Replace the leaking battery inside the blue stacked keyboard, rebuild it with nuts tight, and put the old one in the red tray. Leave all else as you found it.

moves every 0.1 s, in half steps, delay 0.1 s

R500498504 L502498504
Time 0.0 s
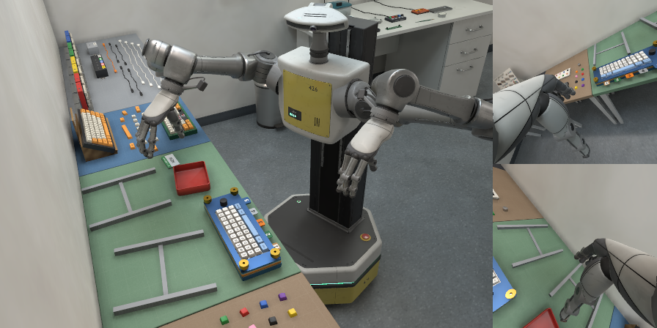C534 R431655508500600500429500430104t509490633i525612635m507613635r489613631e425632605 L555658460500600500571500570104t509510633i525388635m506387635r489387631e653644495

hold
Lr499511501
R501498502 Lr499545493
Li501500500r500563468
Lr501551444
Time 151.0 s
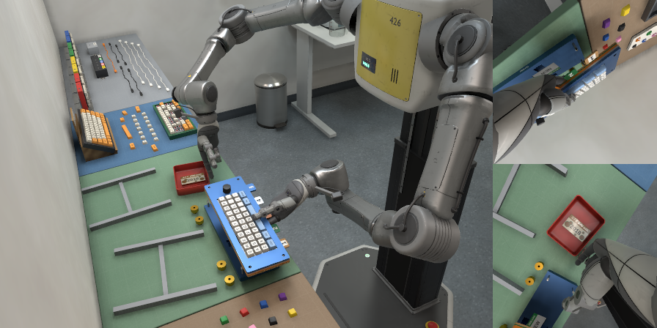C534 R459687519521560423483580558052t511504633i516598635m507547580r489544571e486606616 L492671457421451462550414508032t526414618i533370624m506361631r479369626e576655407

L484514545506500502500
L490512530506500502500i497522508
L494510519r501508503
L499508508
L501504503
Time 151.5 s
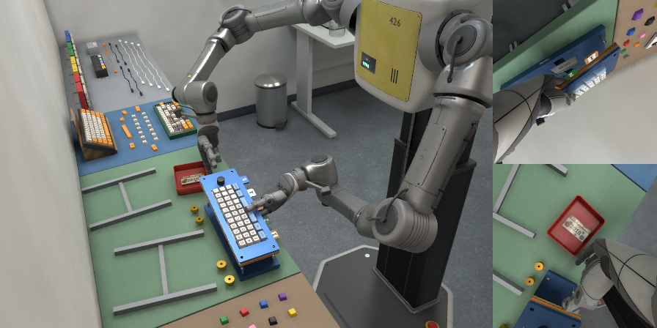C534 R459687519521560423483580558052t511504633i516598635m507547580r489544571e486606616 L487675468422452460551414504032t526414618i533370624m506361631r479369626e571659418

Lr501508504
L503496499501500503500
L503496499
Li497521508
Lt505480480
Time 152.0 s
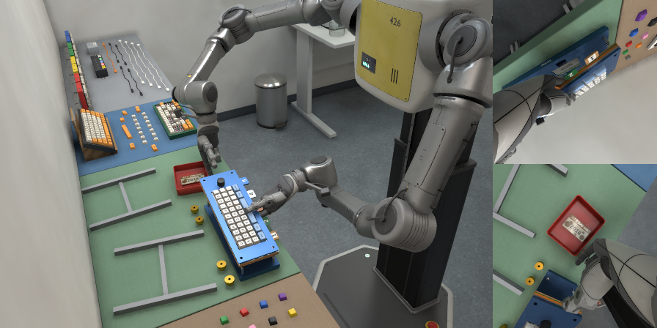C534 R459687519521560423483580558052t511504633i516598635m507547580r489544571e486606616 L487676468422452460551414504032t526414618i533370624m506361631r479369625e571660418

hold
R505498498
R506498496
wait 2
Lr500509505
Lt505480479
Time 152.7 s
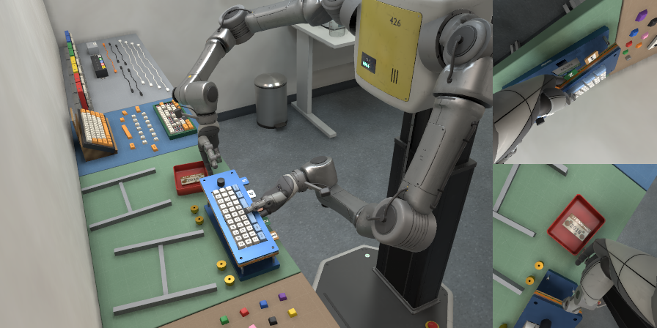C534 R460687518521560423483580558052t511504633i516598635m507547580r489544571e486606616 L487676468422452460551414504032t526414618i533370624m506361631r479369625e571660418

hold
R503496497 L503498497502502501500
R504496495 L504500495503502499500t505480478r501508504
R506498492 L504502495
R508498490 L502500496
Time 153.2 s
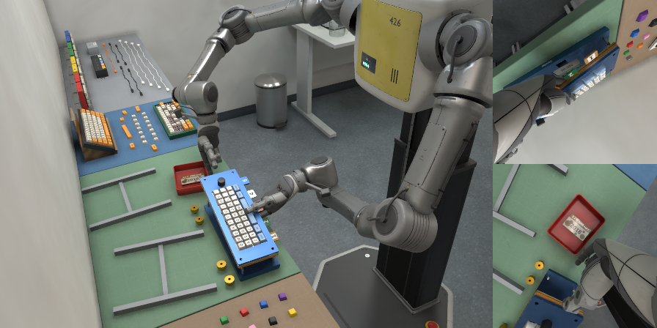C534 R460687518521560423483580558052t511504633i516598635m507547580r489544571e486606616 L487677468421453460550413503032t526414618i533370624m506361631r478369626e572659418

R507498488 L501502498t505480477
R507498488 L501500498t506479477
R508498486498500499500 L503502499r501508503
R508498486 L503500499501502503500
R507498488500500500500 L503502499
